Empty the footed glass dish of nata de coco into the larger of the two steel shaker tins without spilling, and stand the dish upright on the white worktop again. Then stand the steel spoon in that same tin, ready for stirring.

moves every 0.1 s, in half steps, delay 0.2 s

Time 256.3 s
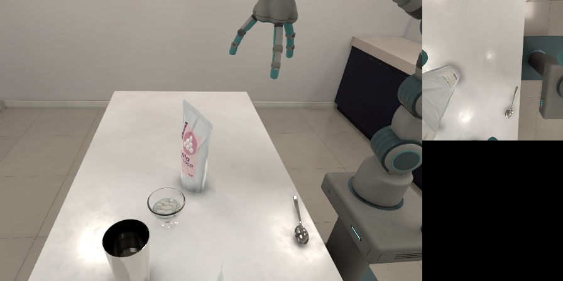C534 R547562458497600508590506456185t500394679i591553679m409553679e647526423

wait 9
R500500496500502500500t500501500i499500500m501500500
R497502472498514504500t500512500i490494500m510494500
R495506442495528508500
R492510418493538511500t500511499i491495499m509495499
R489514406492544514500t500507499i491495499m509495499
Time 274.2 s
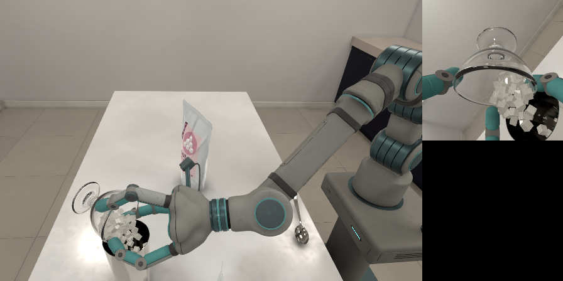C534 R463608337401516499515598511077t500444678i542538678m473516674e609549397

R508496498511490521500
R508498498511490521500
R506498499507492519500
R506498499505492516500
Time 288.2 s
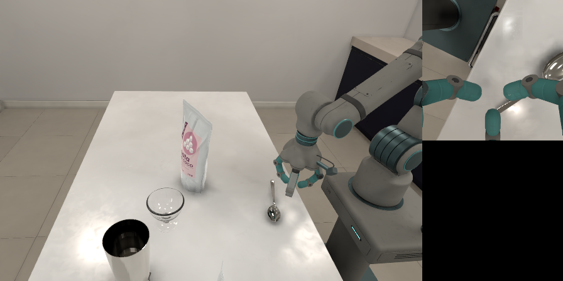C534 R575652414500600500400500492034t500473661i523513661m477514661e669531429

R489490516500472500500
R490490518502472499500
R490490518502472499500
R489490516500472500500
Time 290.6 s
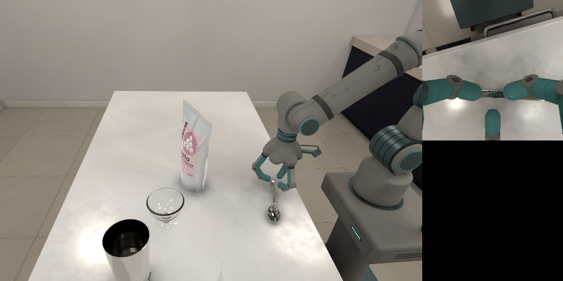C534 R566660427500600500436500423034t500473661i523513661m477514661e656530423

R500516500
R501512502t500505500i496499500m504498500
Ri496499501
R503512501t500504501
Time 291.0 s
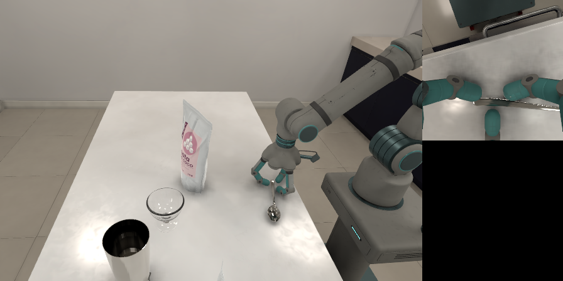C534 R566664427499600500436500423033t500474660i524512660m477513660e653530423

Rt500503501i497499501m503498501
Ri497499501m503498501
Rt500503501i497499501m503498501
Rt500503501i497499501m503498501
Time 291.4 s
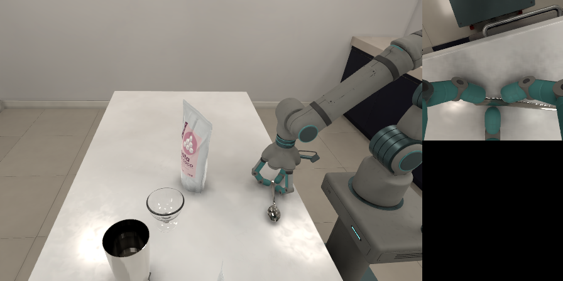C534 R565664427499600500436500423023t500480660i519511660m481511660e653530423

Ri497499501m503498501
Rt500503501i497499501m499501501
Rt500503501i497498501
Rt500504501i497498501
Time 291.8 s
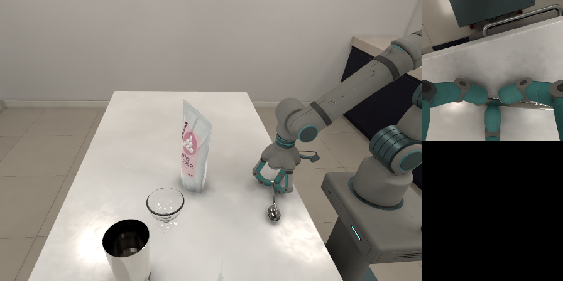C534 R565664427499600500436499423017t500482660i516509660m484510660e653530423

Ri497498501
R502512499499500498500t500503501i497498501m499500501
R502512499t500504501i497498501
Ri497498501
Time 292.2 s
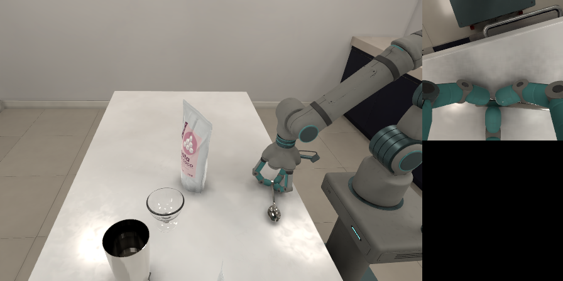C534 R566664428499600500436500423013t500485660i512507660m483511660e653530423

Rt500497501i497498501
Ri497499501
Ri496499501
hold
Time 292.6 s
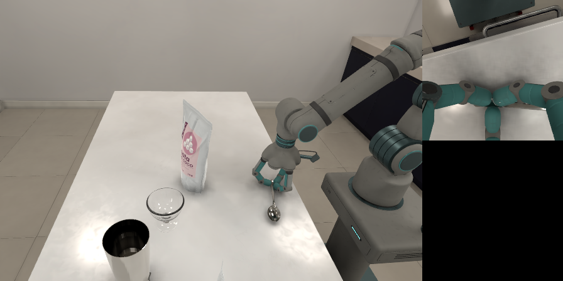C534 R565664427499600500436499423010t500487660i510504660m482510660e653530423

Rt500500501i499501500m501500500
Rt500502499i497501498m504499498
hold
hold
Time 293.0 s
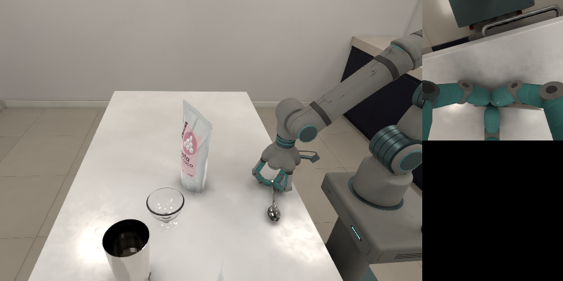C534 R565664427499600500436499423009t500486659i509503659m482510659e653530423

Rt500501500
hold
hold
R503502501
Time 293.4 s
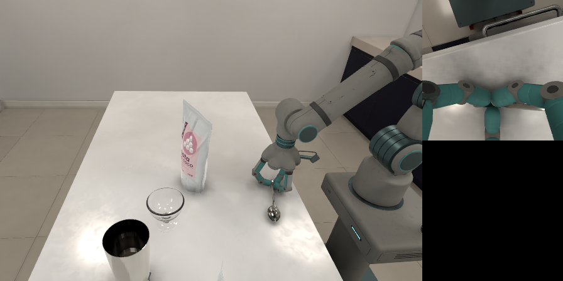C534 R565664427499600500436499423009t500487659i509503658m482510659e653530423

R503492501
R503482501m503498499
R501472502i497500499
R500454500
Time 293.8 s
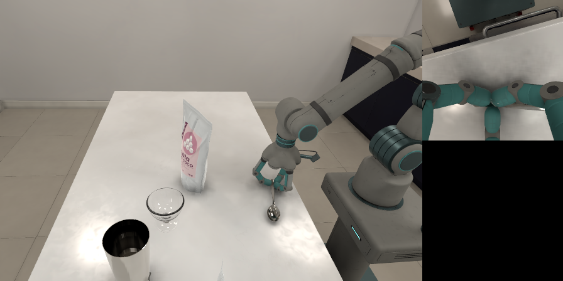C534 R566663427500600500436500423009t500487659i509504659m483510660e653530423

R497436495503498501500t500501500
R488426472506494506500m504498498
R477426448512488512500
R468434428518482517500
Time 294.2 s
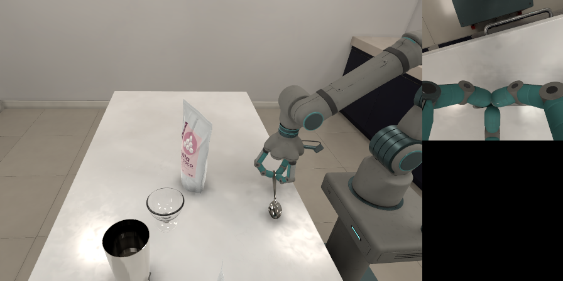C534 R565652426499600501437500423008t500488659i508504659m482510660e659530424

R461444418520480521500
R459450415521480522500
R458450416521478522500
R455450422521478522500
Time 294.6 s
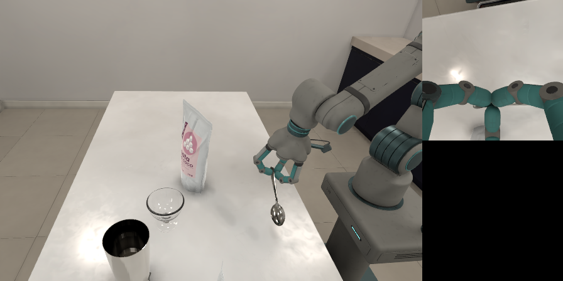C534 R557638411484598514447504415008t500488659i508504659m483510661e665530429

R449450428519478523500
R445450433519478523500
R442450437519478523500
R439450443519478523500
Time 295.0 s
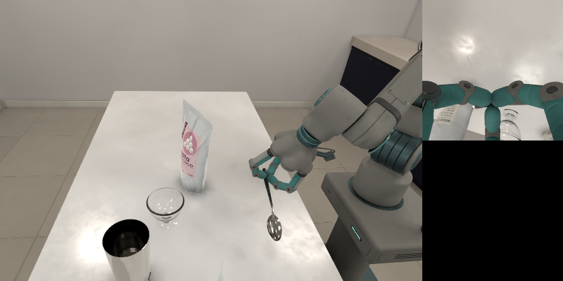C534 R546627395465590526460511409008t500488659i508504659m483510661e660530429

R437450447521478522500
R435450448522478524500
R435450451520478525500
R435450451520478525500
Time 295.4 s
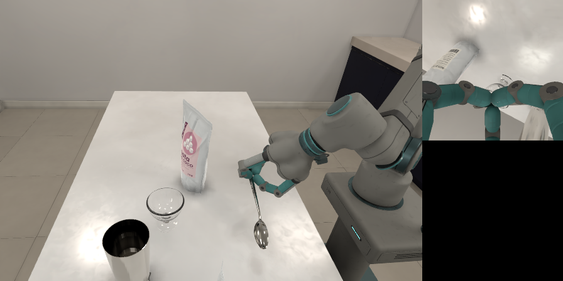C534 R532615382446578533473521406008t500488659i508504659m483510661e653529424

R435450451522478524500
R433452452522478524500
R431452456522478524500
R426452461520478525500
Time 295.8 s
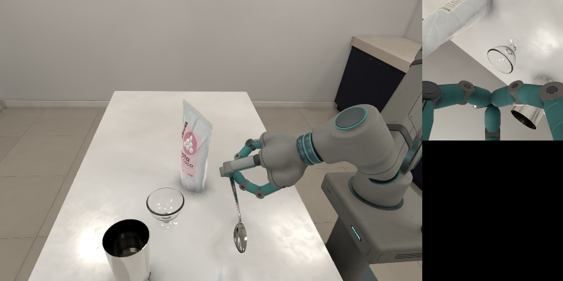C534 R517604371429561534483533407008t500488659i508503659m483510661e646530417

R424452465519478523500
R426452471521478522500
R426456475521478522500
R440464483516482518500
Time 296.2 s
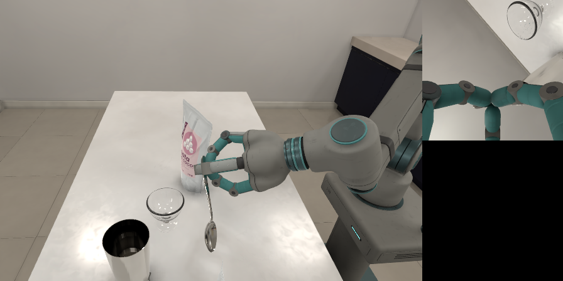C534 R501592362415543530491545411008t500488659i508503659m483510661e639532411

R457476491511488514500
R476486496
hold
hold
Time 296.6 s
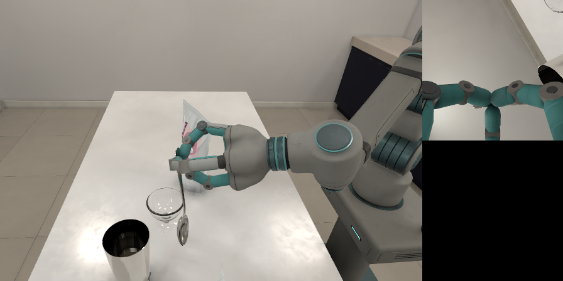C534 R489585358408530525495554416008t500488659i508503659m483510661e634533408

R501500502500498500500
hold
hold
R476486496504494507500
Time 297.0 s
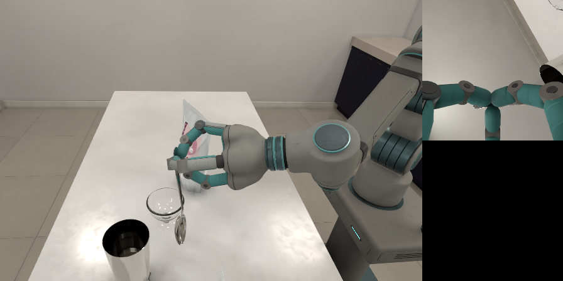C534 R489585358408530524495554416008t500488659i508503659m483510661e634533408

R452472490509486515500
R434462489512482519500i497499498
R428462486514478522500
R430482485514478522500
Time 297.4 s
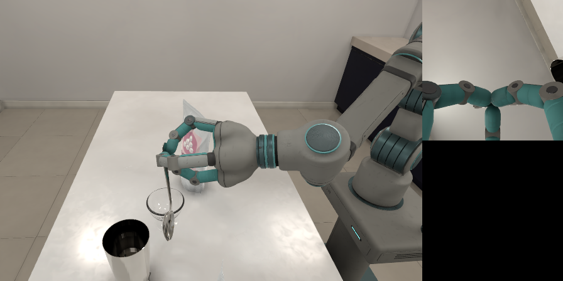C534 R482581357404522519497558418008t500488659i508503659m483510661e632534408

R441514487510482517500
R465544493506488510500
R489568497501494506500
R499578498
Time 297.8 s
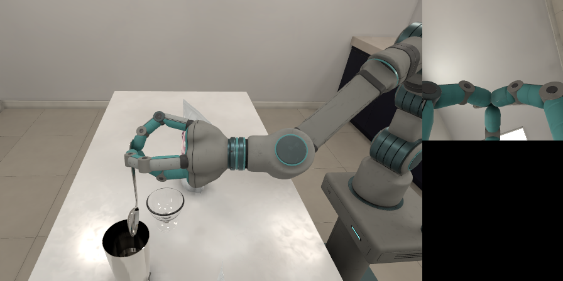C534 R468579353401508508499564424008t500488659i508503659m483510661e623538406

R501578497
R501576497
R502576496
R502572496
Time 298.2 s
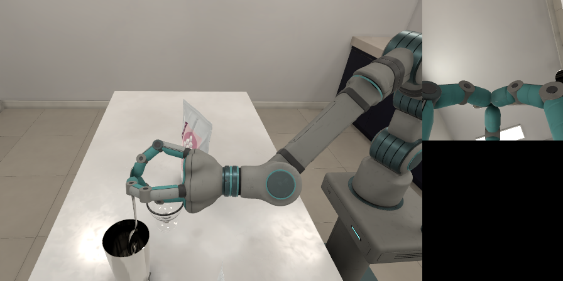C534 R467595353400506507499565424008t500488659i508503659m483510661e618542404

R502564496
R502550499
R500532500i497500498
R500514500t500499500i499501499m503498498
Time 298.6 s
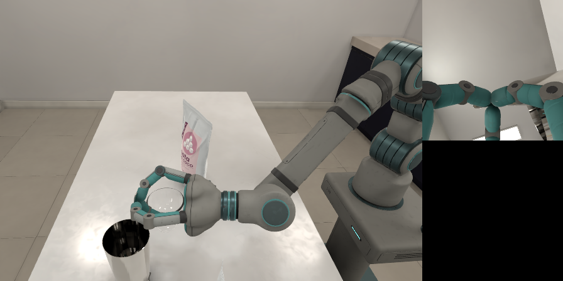C534 R468610352400506507499565424008t500488659i508503659m483510661e612547401

R500504500t500496501i504504500m502499499
Rt500494501i507506501m501499500
Rt500494502i508506502
Ri507505502
